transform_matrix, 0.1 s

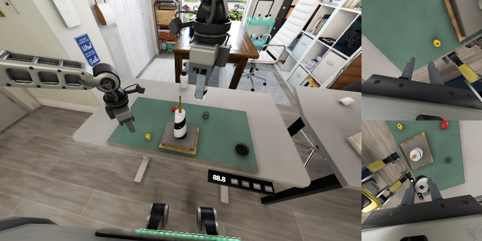R 404 -33 273, 0 0 -100, 95 -30 0, 33. L 405 228 90, 0 0 -100, -82 -58 0, 34. Base. Head 4 49. Camera 118 5 469, 65 4 -75, 7 -100 0
right matrix: 0.298 0.955 -0.001 0.404 0.955 -0.298 -0.001 -0.033 -0.001 0.000 -1.000 0.273; gripper: 0.033
left matrix: 0.576 -0.817 -0.001 0.405 -0.817 -0.576 0.001 0.228 -0.001 0.000 -1.000 0.090; gripper: 0.034
base: 0.000 0.000 0.000
head: 0.068 0.855

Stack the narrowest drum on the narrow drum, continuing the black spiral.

right matrix: 0.452 0.892 0.003 0.406 0.892 -0.452 -0.001 -0.021 0.001 0.003 -1.000 0.277; gripper: 0.029
head: 0.069 0.853
